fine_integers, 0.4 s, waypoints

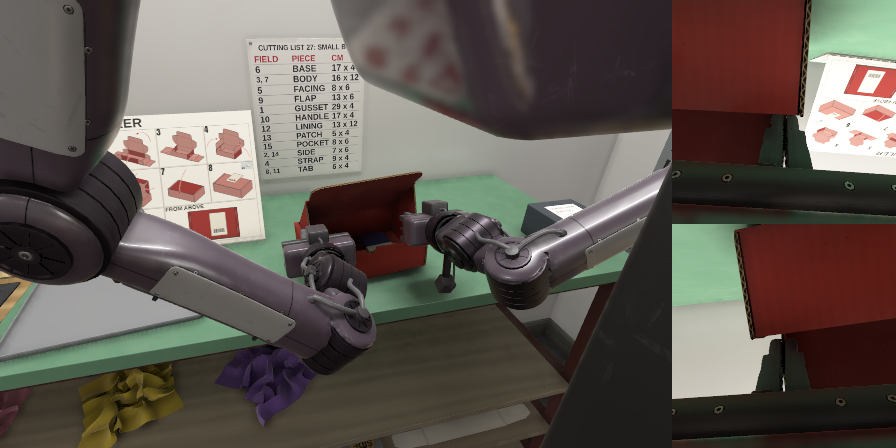R 430 -104 103, 95 -1 -30, 1 100 1, 3. L 426 104 95, 98 1 -19, -1 100 -2, 2. Base. Camera -145 192 434, 85 -21 -48, -24 -97 0
42997,-10365,10333,185,18737,-1,263,42602,10370,9546,-233,17608,-90,241,0,0,0

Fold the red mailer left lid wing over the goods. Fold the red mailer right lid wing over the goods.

42607,-10439,9339,192,17608,24,0,42677,10496,9297,-180,17650,-40,42,-2,-8,3
